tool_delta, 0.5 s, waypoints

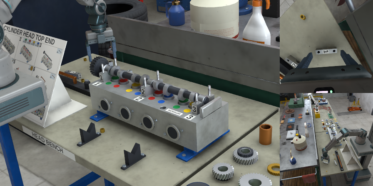R -223 663 1797, 0 100 0, 97 0 24, 96. Base. Camera 712, -4 43 90, 100 9 0

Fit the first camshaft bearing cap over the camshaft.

R501500525500501499500 B500500500
